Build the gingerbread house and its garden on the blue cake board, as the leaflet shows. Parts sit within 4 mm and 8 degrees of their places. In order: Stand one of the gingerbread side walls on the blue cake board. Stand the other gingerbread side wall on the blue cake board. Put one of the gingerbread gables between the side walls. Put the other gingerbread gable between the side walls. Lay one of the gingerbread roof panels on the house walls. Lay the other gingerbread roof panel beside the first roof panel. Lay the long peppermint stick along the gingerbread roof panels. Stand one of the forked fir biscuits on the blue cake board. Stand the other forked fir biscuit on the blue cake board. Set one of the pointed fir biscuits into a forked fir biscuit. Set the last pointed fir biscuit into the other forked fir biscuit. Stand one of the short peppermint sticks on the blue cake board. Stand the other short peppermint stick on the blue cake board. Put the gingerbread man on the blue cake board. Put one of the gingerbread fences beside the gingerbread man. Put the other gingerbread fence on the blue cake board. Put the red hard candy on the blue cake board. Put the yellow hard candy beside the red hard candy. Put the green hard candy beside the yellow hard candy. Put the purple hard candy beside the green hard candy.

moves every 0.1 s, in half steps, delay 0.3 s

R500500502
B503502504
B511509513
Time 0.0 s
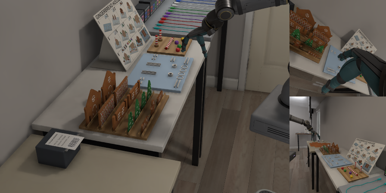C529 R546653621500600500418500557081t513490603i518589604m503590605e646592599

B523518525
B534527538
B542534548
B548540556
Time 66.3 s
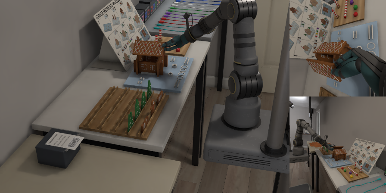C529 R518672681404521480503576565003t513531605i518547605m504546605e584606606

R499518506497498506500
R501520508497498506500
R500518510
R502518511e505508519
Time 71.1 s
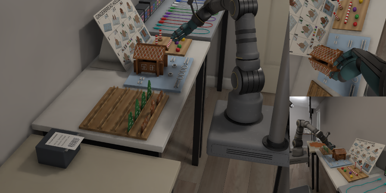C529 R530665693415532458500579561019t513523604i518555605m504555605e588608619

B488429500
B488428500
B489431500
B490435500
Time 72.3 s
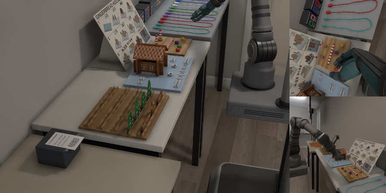C529 R557665757415531458500580560019t513523604i518555605m504555605e615608684

hold
hold
R498496502502498500500t500497500i500503500m499504500
R496494501504494499500
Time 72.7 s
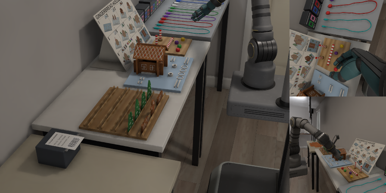C529 R557665756415532458500580561019t513523604i518555605m504555605e616608685

R489496502511488498500t500497500m500503500
R485500506515482496500
R481504507521476497500
R478510509525472496500
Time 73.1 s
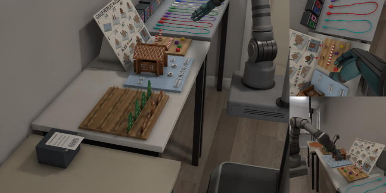C529 R557664757416532457499579562024t512521604i518558605m503558605e616608685

R476514508529468495500
R474514508531466495500
R474516510531466495500
R474516510529466495500
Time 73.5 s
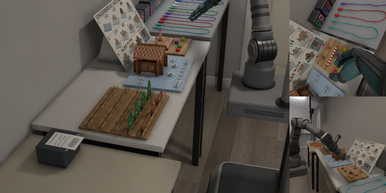C529 R554666758423540450491570570025t512520604i518558605m504559605e615609688

R474518508529468495500
R475518506529468495500
R475518506529468495500
R474520508529466495500
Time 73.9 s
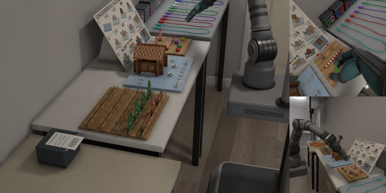C529 R550669759436552444477557579026t512520604i518558605m504559605e613611692

R474520508529466495500
R473520506529466495500
R473520506529466495500
R475520506531466495500
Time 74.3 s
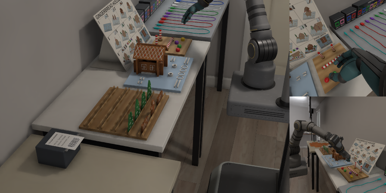C529 R546673760450564443462544582026t512520604i518558605m504559605e611613695

R475522506531468495500
R475522506531468495500
R475522504529468495500
R475522506529466495500
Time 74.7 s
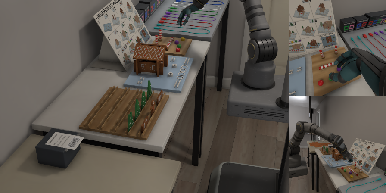C529 R542677762464576446447530579026t512520604i518558605m504559605e608616698

R475522504529466495500
R475522504529466495500
R475522504529466495500
R475522504529466495500
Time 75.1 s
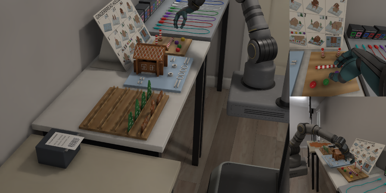C529 R538681763476586455432518571026t512520604i518558605m504559605e606618700

R475524504529468495500
R475524504529468497500
R477526504529468495500
R477528504529466495500
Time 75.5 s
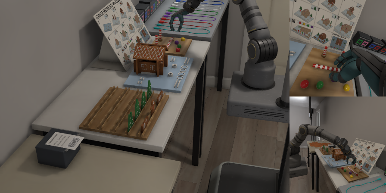C529 R534685764488594467419509558026t512520604i518558605m504559605e604620702

R475528502529466495500
R477530502529468495500
R479528503527472496500
R484528501523476498500
